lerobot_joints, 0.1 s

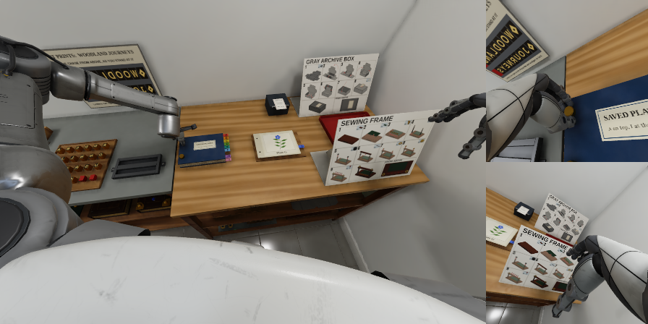R joints 6 135 -28 134 73 -18 60, 488 -465 1254, 0 0 -100, 100 0 0, 104, tips 9 -10 133, 25 112 135, 7 113 135, -11 113 131. L joints 77 65 -111 98 -138 54 -65, 595 399 933, 0 0 -100, -80 -60 0, 19, tips 16 -33 134, 26 -69 136, 7 -69 136, -11 -44 71. Torso joints 881. Base. Head 9 57. Camera 123 11 1566, 53 9 -84, 16 -99 0
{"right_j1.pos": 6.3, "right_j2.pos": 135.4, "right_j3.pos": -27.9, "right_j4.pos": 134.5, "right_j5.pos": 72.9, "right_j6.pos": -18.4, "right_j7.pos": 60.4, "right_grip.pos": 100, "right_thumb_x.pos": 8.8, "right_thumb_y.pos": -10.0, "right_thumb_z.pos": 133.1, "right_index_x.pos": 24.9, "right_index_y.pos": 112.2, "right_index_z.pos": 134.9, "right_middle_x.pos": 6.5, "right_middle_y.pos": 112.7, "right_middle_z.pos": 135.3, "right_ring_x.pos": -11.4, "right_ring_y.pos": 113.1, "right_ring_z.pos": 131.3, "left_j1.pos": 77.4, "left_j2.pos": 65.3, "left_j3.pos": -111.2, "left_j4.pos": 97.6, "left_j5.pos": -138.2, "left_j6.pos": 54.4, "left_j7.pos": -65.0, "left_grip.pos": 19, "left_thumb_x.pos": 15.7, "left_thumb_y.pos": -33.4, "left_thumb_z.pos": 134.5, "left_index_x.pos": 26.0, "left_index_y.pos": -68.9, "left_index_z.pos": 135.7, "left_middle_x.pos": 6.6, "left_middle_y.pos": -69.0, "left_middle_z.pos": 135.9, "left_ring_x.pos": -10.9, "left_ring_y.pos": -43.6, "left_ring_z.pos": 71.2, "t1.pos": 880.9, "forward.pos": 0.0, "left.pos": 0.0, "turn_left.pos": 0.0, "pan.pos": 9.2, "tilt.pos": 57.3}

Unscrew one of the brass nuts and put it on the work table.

{"right_j1.pos": 6.2, "right_j2.pos": 135.6, "right_j3.pos": -27.8, "right_j4.pos": 134.4, "right_j5.pos": 73.4, "right_j6.pos": -18.3, "right_j7.pos": 60.1, "right_grip.pos": 100, "right_thumb_x.pos": 8.8, "right_thumb_y.pos": -9.9, "right_thumb_z.pos": 133.1, "right_index_x.pos": 24.9, "right_index_y.pos": 112.2, "right_index_z.pos": 134.9, "right_middle_x.pos": 6.5, "right_middle_y.pos": 112.7, "right_middle_z.pos": 135.4, "right_ring_x.pos": -11.4, "right_ring_y.pos": 113.1, "right_ring_z.pos": 131.4, "left_j1.pos": 76.5, "left_j2.pos": 62.2, "left_j3.pos": -108.9, "left_j4.pos": 94.3, "left_j5.pos": -131.5, "left_j6.pos": 63.5, "left_j7.pos": -56.8, "left_grip.pos": 0, "left_thumb_x.pos": 19.8, "left_thumb_y.pos": -67.6, "left_thumb_z.pos": 118.3, "left_index_x.pos": 22.9, "left_index_y.pos": -50.6, "left_index_z.pos": 128.3, "left_middle_x.pos": 5.6, "left_middle_y.pos": -50.7, "left_middle_z.pos": 126.3, "left_ring_x.pos": -10.9, "left_ring_y.pos": -43.6, "left_ring_z.pos": 68.7, "t1.pos": 880.0, "forward.pos": 0.0, "left.pos": 0.0, "turn_left.pos": 0.0, "pan.pos": 9.2, "tilt.pos": 57.3}
